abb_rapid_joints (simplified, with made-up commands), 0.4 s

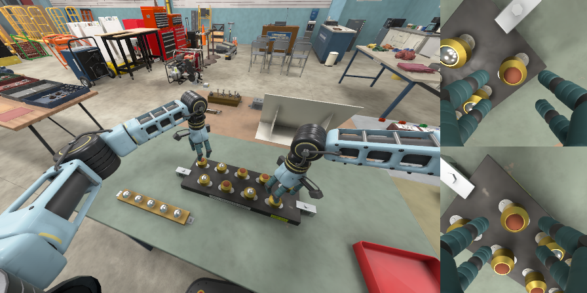R joints 116 45 -120 117 -79 72 123, 414 -157 971, 0 0 -100, -54 84 0, 51, tips 19 -33 131, 19 33 131, -19 33 131, -19 -33 131. L joints 78 29 -73 76 -103 98 81, 558 154 972, 0 0 -100, 80 60 0, 50, tips 19 33 131, 19 -33 131, -19 -33 131, -19 33 131. Torso joints 714. Base. Camera 136 11 1419, 72 10 -69, 14 -99 0
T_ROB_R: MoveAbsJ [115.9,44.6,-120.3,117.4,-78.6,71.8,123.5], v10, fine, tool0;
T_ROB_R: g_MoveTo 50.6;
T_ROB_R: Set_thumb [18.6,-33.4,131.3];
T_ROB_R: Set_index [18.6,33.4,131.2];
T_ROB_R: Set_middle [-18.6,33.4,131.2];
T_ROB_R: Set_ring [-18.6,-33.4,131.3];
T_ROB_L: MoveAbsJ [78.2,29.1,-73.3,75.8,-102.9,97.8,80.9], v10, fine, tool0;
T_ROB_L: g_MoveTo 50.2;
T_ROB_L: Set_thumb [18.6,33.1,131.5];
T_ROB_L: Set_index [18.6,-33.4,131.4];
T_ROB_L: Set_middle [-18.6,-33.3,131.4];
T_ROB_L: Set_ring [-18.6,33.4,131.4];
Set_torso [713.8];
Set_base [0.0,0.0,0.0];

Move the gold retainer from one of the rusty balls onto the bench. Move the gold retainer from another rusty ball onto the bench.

T_ROB_R: MoveAbsJ [109.3,42.2,-123.6,115.8,-85.5,65.7,125.8], v150, fine, tool0;
T_ROB_R: g_MoveTo 35.8;
T_ROB_R: Set_thumb [18.6,-25.5,131.3];
T_ROB_R: Set_index [18.6,25.7,131.3];
T_ROB_R: Set_middle [-18.6,25.7,131.3];
T_ROB_R: Set_ring [-18.6,-25.6,131.3];
T_ROB_L: MoveAbsJ [73.4,28.4,-75.7,74.0,-106.0,91.7,80.1], v150, fine, tool0;
T_ROB_L: g_MoveTo 34.1;
T_ROB_L: Set_thumb [18.6,24.1,131.5];
T_ROB_L: Set_index [18.6,-25.1,131.4];
T_ROB_L: Set_middle [-18.6,-25.1,131.4];
T_ROB_L: Set_ring [-18.6,25.1,131.4];
Set_base [-0.2,0.1,0.0];
